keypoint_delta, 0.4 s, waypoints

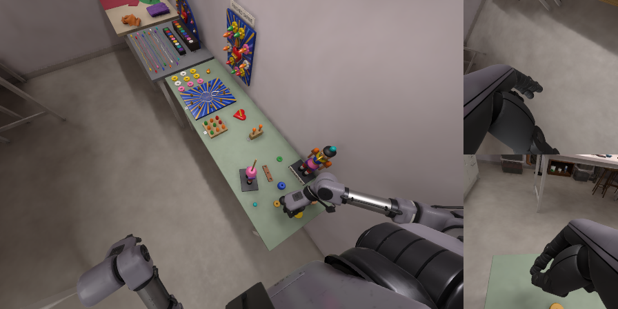R 274 759 37, 8 91 -41, -99 5 -9, 0, tips 14 42 124, 21 50 125, 5 44 72, -11 40 63, -27 38 57. L -345 661 -111, -8 90 -43, 42 -36 -83, 96, tips 15 12 123, 26 -105 124, 5 -106 125, -16 -106 122, -40 -102 103. Base. Head -28 66. Camera 935, 0 91 41, 100 0 0

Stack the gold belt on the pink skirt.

R513532515505501493443504516t501472501i503529501m500500503r500500503l500500502 L500500500t500500500 B500500500 E502500
